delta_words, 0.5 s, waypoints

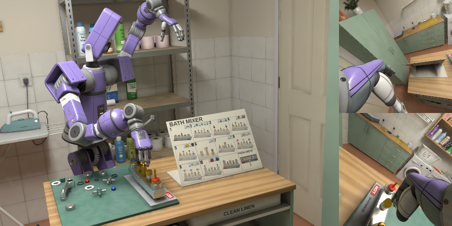R -128 553 1397, -2 100 2, 34 2 -94, 0, tips 21 44 80, 17 48 125, 6 44 75, -10 40 66. L 2 88 2011, 0 100 0, -84 0 55, 96, tips 15 12 123, 21 -106 124, 4 -106 125, -13 -107 122. Base. Camera 704, -2 24 97, 100 7 0

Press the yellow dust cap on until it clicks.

R left 1 down 11 away 1 tipaway 0t500500500i500501501m500500500r500500500 L down 1 tipaway 0 B500500500
